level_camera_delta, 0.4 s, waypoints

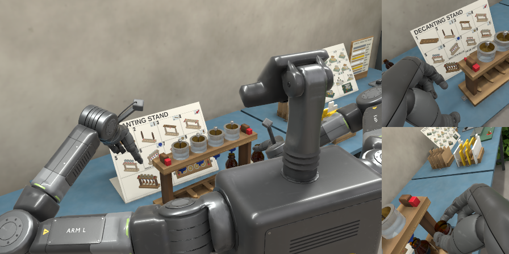R 210 680 1167, -54 50 68, 79 0 62, 9, tips 15 29 124, 15 60 125, 6 45 63, -10 43 56, -22 42 51. L -178 563 946, 40 91 14, 32 0 -95, 26, tips 15 -18 124, 15 -75 126, 6 -43 74, -10 -41 66, -22 -39 59. Base. Camera 910, -2 45 89, 100 4 0

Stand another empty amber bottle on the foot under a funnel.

R433563475500507501491t503520494i503481492m500500500r500500500l501499501 L500500500500500500499t500500500i501500500m500500500r500500500l500500500 B500500500
